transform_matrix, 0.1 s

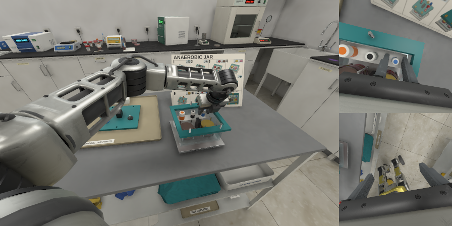R 330 -249 360, 0 0 -100, -29 -96 0, 110. L 599 140 90, 33 29 -90, 66 -75 0, 30. Base. Camera 114 43 452, 68 39 -62, 50 -86 0
right matrix: 0.956 -0.293 0.002 0.330 -0.293 -0.956 0.000 -0.249 0.002 -0.001 -1.000 0.360; gripper: 0.110
left matrix: 0.676 0.661 0.327 0.599 0.595 -0.751 0.287 0.140 0.435 0.000 -0.901 0.090; gripper: 0.030
base: 0.000 0.000 0.000

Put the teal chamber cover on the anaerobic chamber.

left matrix: 0.676 0.661 0.327 0.599 0.595 -0.751 0.287 0.141 0.435 0.000 -0.901 0.090
